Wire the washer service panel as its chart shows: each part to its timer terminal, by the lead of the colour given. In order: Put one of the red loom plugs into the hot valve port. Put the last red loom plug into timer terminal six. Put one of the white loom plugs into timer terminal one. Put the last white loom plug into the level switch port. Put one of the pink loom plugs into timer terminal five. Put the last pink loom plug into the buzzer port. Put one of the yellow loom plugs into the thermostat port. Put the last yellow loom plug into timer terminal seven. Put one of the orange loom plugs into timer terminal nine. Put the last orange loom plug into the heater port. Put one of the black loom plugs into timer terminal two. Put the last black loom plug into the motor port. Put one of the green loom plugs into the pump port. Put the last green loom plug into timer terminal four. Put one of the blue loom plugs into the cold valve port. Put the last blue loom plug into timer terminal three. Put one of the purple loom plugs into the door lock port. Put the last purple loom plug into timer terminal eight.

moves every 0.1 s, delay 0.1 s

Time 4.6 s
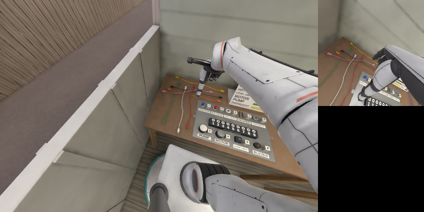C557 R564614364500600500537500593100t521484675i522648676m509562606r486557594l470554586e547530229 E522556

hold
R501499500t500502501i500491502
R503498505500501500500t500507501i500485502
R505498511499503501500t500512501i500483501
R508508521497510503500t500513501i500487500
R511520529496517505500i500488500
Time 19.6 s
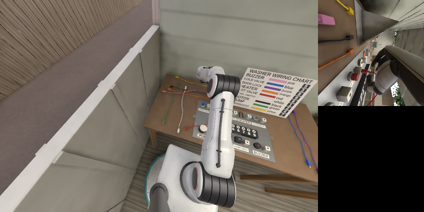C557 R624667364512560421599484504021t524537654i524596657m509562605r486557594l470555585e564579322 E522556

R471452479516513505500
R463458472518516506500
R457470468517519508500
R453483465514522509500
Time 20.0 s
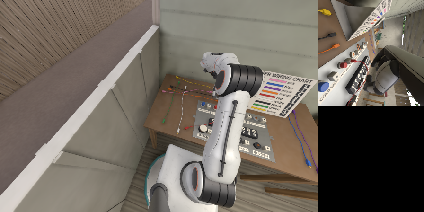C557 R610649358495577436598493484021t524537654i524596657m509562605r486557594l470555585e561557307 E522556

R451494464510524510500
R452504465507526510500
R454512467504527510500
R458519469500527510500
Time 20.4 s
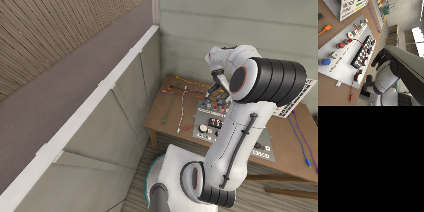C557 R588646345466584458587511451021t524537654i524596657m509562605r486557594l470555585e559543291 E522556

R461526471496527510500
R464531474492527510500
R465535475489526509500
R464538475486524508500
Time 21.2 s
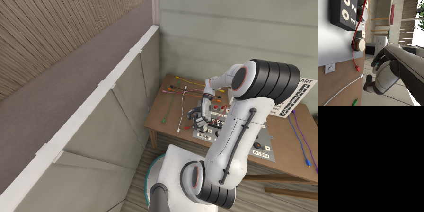C557 R553672324428566479531503405021t524537654i524596657m509562605r486557594l470555585e565549299 E522556

R497521496499502500500
R500510498
hold
hold
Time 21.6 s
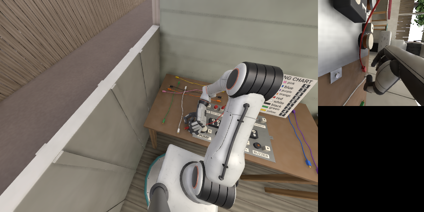C557 R549680322426564480526500403021t524537654i524596657m509562605r486557594l470555585e566554304 E522556

R501505498501498500500t500502500i500497499
R501511497500497500500t500505500i500494499
R500512498500497500500i501495500
R500511499i500495500
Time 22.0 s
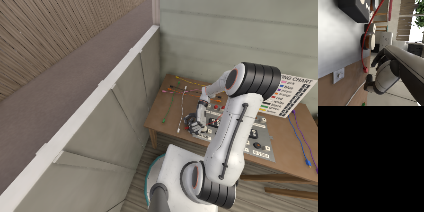C557 R550683322426564478528500404017t524539654i524594656m509562605r486557594l470555585e566556306 E522556

R500509499i500497500
R500507499t500502500
R500503499t500503500i500499500
Rt501502499i501495499m500500499r500500498l500500499
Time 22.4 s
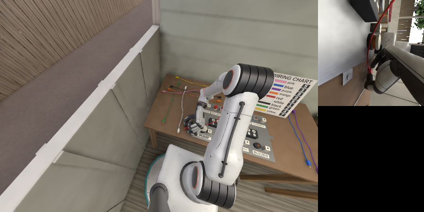C557 R550687322427564477530500405012t524543655i525589656m509562605r486557594l470555585e566558308 E522556

Rt502508497i502490496m500500496r500500496l501500496
Rt502512495i502487494m500499495r500500496
Rt501508498i501494498m500500495r500500496l501501496
R501501499t499494503i498508504m500500503r500500503l500500502
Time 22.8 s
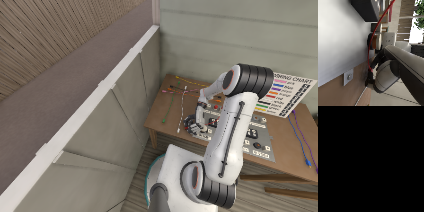C557 R550688322427564477530500405000t525550652i526581653m509561601r486557591l470555582e566558308 E522556

R501502499t499493503i498510504m500500503r500500503
R500502498t499492503i498510503m500500503r500500503
Rt500495503i498508503m499501503r500501502l500500502
Rt501496502i499507503
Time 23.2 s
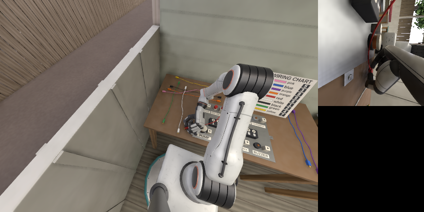C557 R550688322427565478530500404008t523545654i525587655m509561603r486557593l470555583e567558308 E522556

hold
R500499499t502498502
Ri499504503
Rt502500501
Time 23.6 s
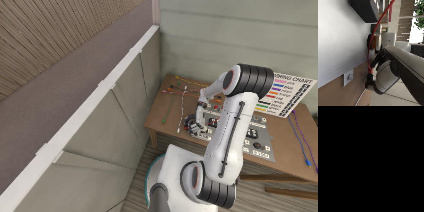C557 R550687322427565477530500404013t523542655i525592657m509562606r486557594l470555585e567558308 E522556

Ri500499500
Rt502500500i500498500
R500502499t502501500
R500503499i500497499
R500504499t502502500i500496499
Rt503502499i501495498
hold
Rt503503499i501494498
hold
Ri501494499
R500505499
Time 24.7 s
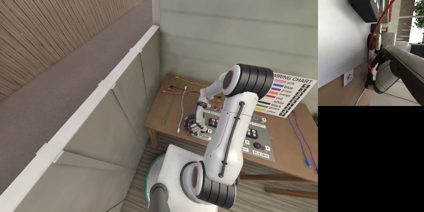C557 R550688322427565477529500404010t524544654i524590657m509562606r486557594l470555585e567559308 E522556

R500506499t504502500i501494498
hold
Ri501493498
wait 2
R500505499
R499505499i501494499
Rt505502501
Ri500496500
R499505498
R499504498
R499501498
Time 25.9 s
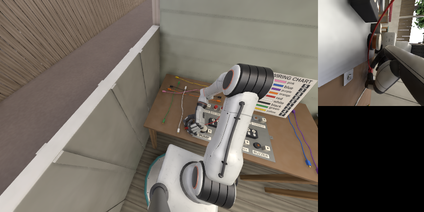C557 R550688322427565478529500404008t524545654i525587656m509562605r486557594l470555585e566558308 E522556

R499496498t505501502i500498501
R499488498i500501500
R499482499i499503500
R500486499t497499499
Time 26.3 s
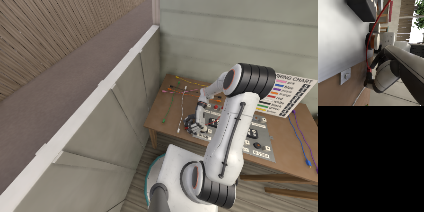C557 R549686321427565478530500405006t528546656i525585657m509562605r486557594l470555585e566557306 E522556

Ri500502500
Rt497499499i500501500
hold
hold
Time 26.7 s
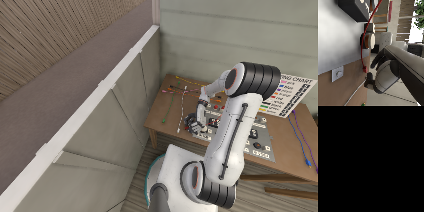C557 R549682321427565477530500405009t525545655i525588656m509562606r486557594l470555585e565555305 E522556

hold
R500500499
R499500499
hold
R500500499
hold
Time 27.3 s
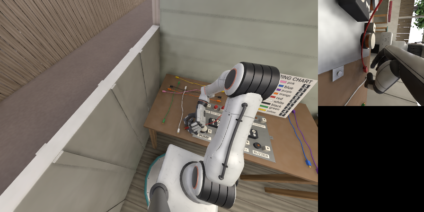C557 R549682321427564477530500405009t525545655i525588656m509562606r486557594l470555585e565555305 E522556

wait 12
Rt499498500i499502500
Rt499492500i499508500
Rt499492500
hold
hold
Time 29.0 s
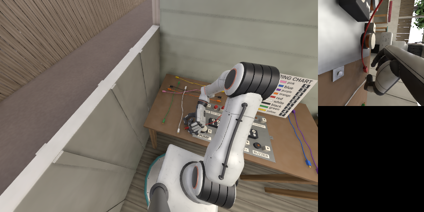C557 R549682322427564477530500405020t524538655i524596656m508562606r486557594l470555585e565555305 E522556

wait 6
R500498500500502500500
R500497501500504500500
R501497500500503500500
hold
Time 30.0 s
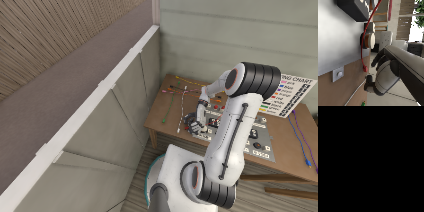C557 R549682322426564480527500404021t524537655i524596656m508562606r486557594l470555585e566555305 E522556

R500499499
hold
hold
R500499498500498500500
R500497497500495500500
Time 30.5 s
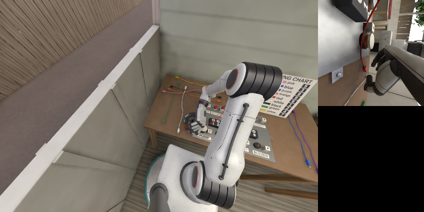C557 R549681322426564480526500404021t524537655i524596656m508562606r486557594l470555585e566555304 E522556

R499497497500496500500
hold
hold
R501500499
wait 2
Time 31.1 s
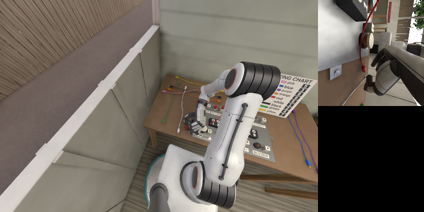C557 R549681321427564476530500405021t524537655i524596656m508562606r486557594l470555585e565554304 E522556

R501505499501501500500t500509500i500495500
R502511498501502500500
R501513498i500495500
R501513499500501500500t501501500i501495500
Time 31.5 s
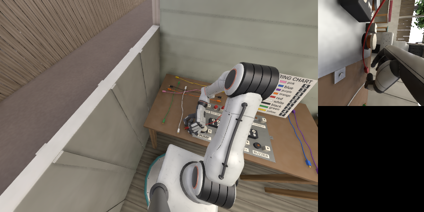C557 R549683321427564478529500404013t524544655i524593657m508562606r486557594l470555585e566556305 E522556

R501511499i501495500
R501507499t501500500i500495500
R500504499t500502500i500495500
Rt501503500i501495500
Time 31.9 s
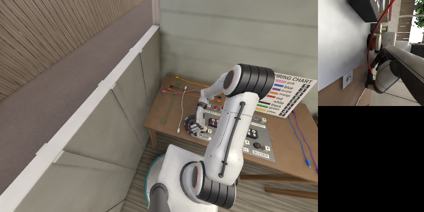C557 R550688321426564478528500404009t524545654i525589657m508562606r486557594l470555585e567558308 E522556

Rt501504500i501495500
Ri501494500
Rt501503500
Rt501503500
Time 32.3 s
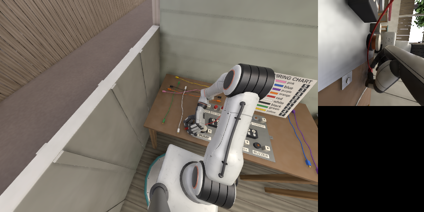C557 R550688321427565478528499404005t524548655i525588657m509562605r486557594l470555585e567558308 E522556

Rt501503500i501494499
R499503501t501503500
R499500501t501503500
R499495501
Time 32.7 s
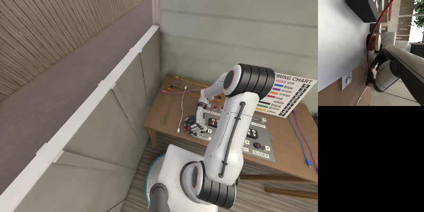C557 R550687321427565478528499404001t524551655i525586657m509562605r486557594l470555585e567558308 E522556

R500487500t501502498i501496498m500500499r500500499l501500499
R500481499t501511494i502489494m500500496r500500496l501501497
R500486498t501512493i502488493m500500495l501501496
Rt501513494i502487493m500500495r500500496l501501496
